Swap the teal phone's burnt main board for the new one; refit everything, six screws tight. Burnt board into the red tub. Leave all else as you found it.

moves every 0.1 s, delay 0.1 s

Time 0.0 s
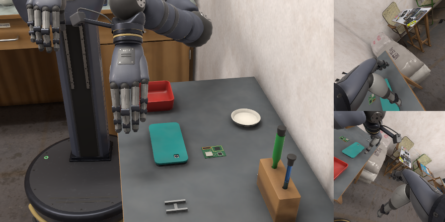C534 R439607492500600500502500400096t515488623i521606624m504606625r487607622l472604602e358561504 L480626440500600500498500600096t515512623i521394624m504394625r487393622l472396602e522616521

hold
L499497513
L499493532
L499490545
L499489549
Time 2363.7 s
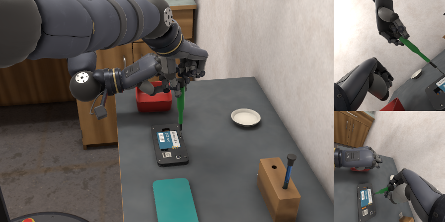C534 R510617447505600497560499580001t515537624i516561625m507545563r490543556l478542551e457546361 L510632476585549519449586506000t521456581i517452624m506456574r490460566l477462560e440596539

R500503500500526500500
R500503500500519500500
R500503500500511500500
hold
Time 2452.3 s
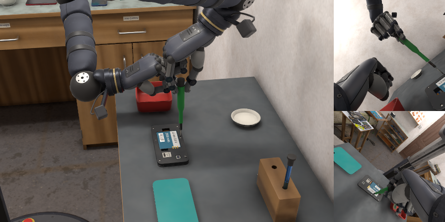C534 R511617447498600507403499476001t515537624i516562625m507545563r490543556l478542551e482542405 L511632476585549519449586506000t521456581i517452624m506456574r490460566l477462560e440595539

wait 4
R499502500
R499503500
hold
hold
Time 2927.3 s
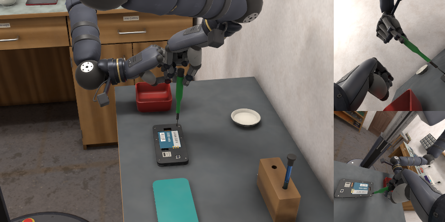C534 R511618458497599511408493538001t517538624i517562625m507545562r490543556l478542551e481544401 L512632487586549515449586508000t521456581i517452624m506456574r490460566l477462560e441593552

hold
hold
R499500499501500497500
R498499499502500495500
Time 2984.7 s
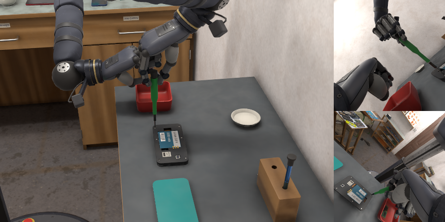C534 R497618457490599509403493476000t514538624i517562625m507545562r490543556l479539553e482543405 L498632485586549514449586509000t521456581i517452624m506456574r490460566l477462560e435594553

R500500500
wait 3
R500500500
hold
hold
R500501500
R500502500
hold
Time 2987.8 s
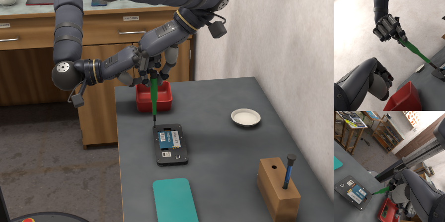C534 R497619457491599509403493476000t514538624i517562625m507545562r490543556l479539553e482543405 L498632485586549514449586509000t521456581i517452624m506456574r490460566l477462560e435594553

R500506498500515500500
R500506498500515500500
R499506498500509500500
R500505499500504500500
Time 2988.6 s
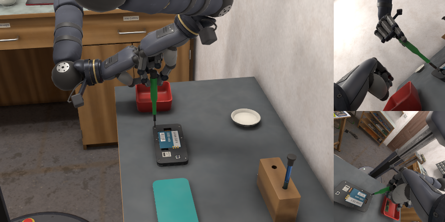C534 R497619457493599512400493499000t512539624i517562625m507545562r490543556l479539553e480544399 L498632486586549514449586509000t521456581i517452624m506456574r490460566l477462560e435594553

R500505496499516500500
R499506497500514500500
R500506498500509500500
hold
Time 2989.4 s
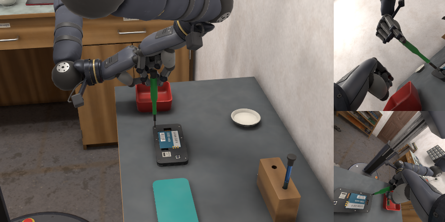C534 R497619457496599513403493524000t511539624i517562625m507545562r490543556l479539553e478545392 L498632486586549514449586509000t521456581i517452624m506456574r490460566l477462560e435594553

R499506497500515500500
R500505498499509500500
hold
R501505500500501500500
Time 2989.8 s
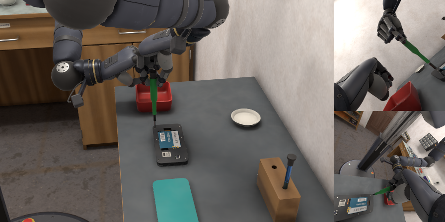C534 R496619456498599514409493541000t510539623i517562625m507545562r490543556l479539553e476546387 L497632485586549514449586509000t521456581i517452624m506456574r490460566l477462560e435594553

hold
R499505498500502500500
R499505497499507500500
R499505497499512500500e495501489
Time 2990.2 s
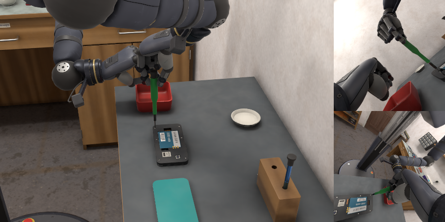C534 R497619457499599514410493543000t510539623i517562625m507545562r490543556l479539553e475546386 L498632486586549514449586509000t521456581i517452624m506456574r490460566l477462560e435594553

R499505498500515500500e493500485
R499505499500515500500e493500486
R499505499500509500500
hold
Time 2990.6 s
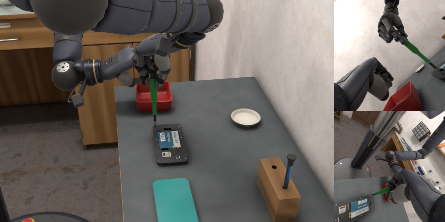C534 R496619456501599514420493559000t510539623i517562625m507545562r490543556l479539553e473545381 L498632485586549514449586509000t521456581i517452624m506456574r490460566l477462560e435594553

R500505499499501500500
hold
hold
R499505498500506500500
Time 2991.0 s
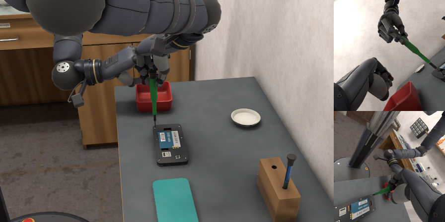C534 R496619456501599513421493561000t510539623i517562625m507545562r490543556l479539553e472545380 L498632485586549514449586509000t521456581i517452624m506456574r490460566l477462560e435594553

R498505498500513500500
R497505498500515500500
R498505499500514500500
R499505499499510500500
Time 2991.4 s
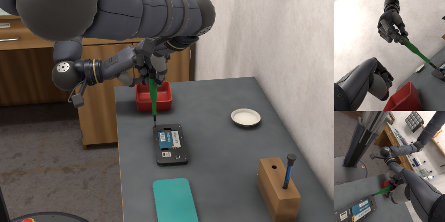C534 R496619456504599513431493572000t510539623i517562625m507545562r490543556l479539553e470545376 L498632485586549514449586509000t521456581i517452624m506456574r490460566l477462560e435594553

hold
hold
R501504500
R502502500
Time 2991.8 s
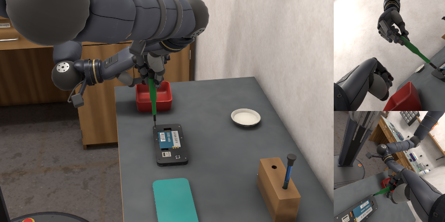C534 R496619456505599513437493578000t510539623i517562625m507545562r490543556l479539553e468545374 L498632485586549514449586509000t521456581i517452624m506456574r490460566l477462560e435594553

R503501500
R503500500
R502498500
R500496500
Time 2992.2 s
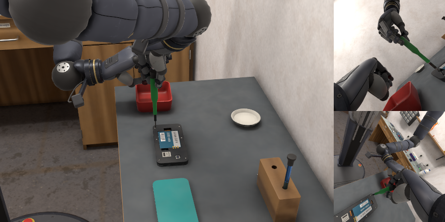C534 R497619456505599512437493578000t512538624i517562625m507545562r490543556l479539553e469545375 L498632485586549514449586509000t521456581i517452624m506456574r490460566l477462560e435594553

hold
R499498500500500499500
hold
R500501500
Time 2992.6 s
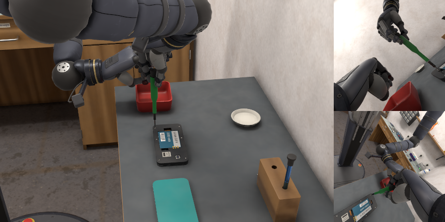C534 R497617456505599512437494578000t514538624i517562625m507545562r490543556l479539553e469544374 L498632485586549514449586509000t521456581i517452624m506456574r490460566l477462560e435594553

hold
hold
hold
R500496500500487500500 L501500489
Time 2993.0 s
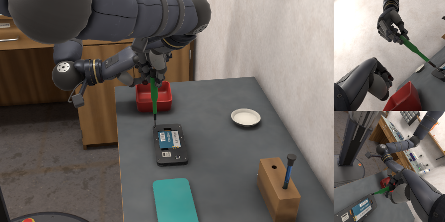C534 R497618456505599512437494578000t514538624i517562625m507545562r490543556l479539553e469545374 L498632485586549514449586509000t521456581i517452624m506456574r490460566l477462560e435594553

R501493499500475500500e515494520 L502500479
R503493494500470500500 L503500474
R503496487500469501500 L503500476
R502498483500469501500 L501500485
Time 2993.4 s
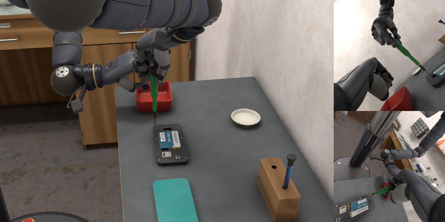C534 R497616455502599513418494556000t514538624i517562625m507545562r490543556l479539553e473543380 L498632478586549515449586509000t521456581i517452624m506456574r490460566l477462560e435596546

R503499482500470500500 L500500495
R502501485500470500500e510493518
R502504489499470500500
R502505494499470500500
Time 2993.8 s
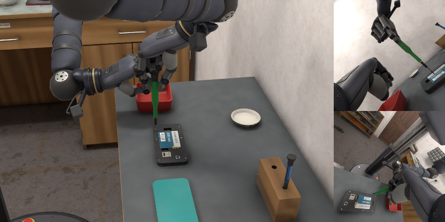C534 R497615448495599514401493514000t514538624i517562625m507545562r490543556l479539553e477542387 L499632474586549515449586509000t521456581i517452624m506456574r490460566l477462560e435596543

R501505499499472500500
R500503501500482500500
R500501500500493500500
hold
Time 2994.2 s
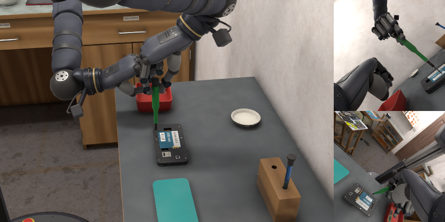C534 R498617447490599510403493477000t514538624i517562625m507545562r490543556l479539553e481541396 L499632475586549514449586509000t521456581i517452624m506456574r490460566l477462560e435596543

hold
R500502499
hold
R500502500
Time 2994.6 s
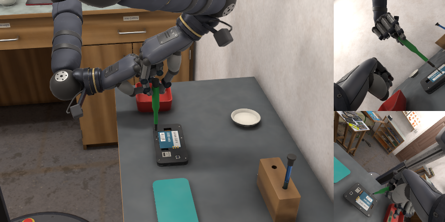C534 R498617446490599510403493476000t514538624i517562625m507545562r490543556l479539553e481542396 L499632474586549514449586509000t521456581i517452624m506456574r490460566l477462560e435596543

R500502500
hold
hold
hold
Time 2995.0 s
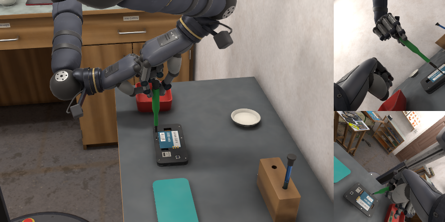C534 R498618446490599510403493476000t514538624i517562625m507545562r490543556l479539553e480542396 L499632474586549514449586509000t521456581i517452624m506456574r490460566l477462560e435596543

hold
hold
hold
R499499500
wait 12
R500500501
hold
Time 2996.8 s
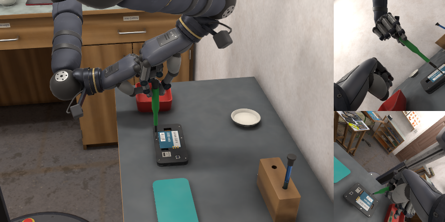C534 R498618446490599510403493476000t514538624i517562625m507545562r490543556l479539553e480542396 L499632474586549514449586509000t521456581i517452624m506456574r490460566l477462560e435596543

R500500500
hold
hold
R500500500
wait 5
R500501500
R500502500
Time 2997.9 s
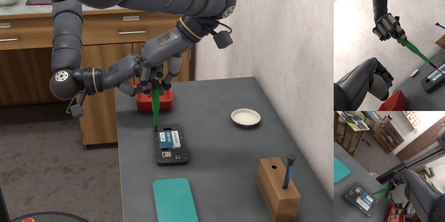C534 R498618446490599510403493476000t514538624i517562625m507545562r490543556l479539553e480542396 L499632474586549514449586509000t521456581i517452624m506456574r490460566l477462560e435596543

hold
hold
R500502499
R500504499
R500505498
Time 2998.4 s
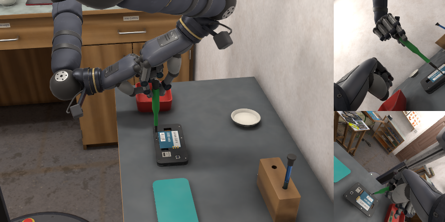C534 R498619446490599510403493476000t514538624i517562625m507545562r490543556l479539553e480542396 L499632474586549514449586509000t521456581i517452624m506456574r490460566l477462560e435596543

R500506498500501500500
R499506498500506500500
R499505499500512500500
R500505499500515500500e496501489
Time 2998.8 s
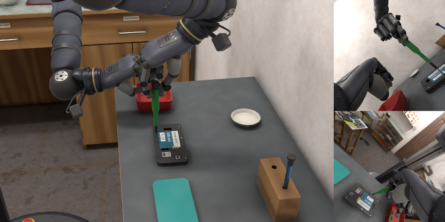C534 R498619446491599511402493482000t513538624i517562625m507545562r490543556l479539553e480543396 L499632475586549514449586509000t521456581i517452624m506456574r490460566l477462560e435596543

R500505498500515500500
R500505498500510500500
hold
hold
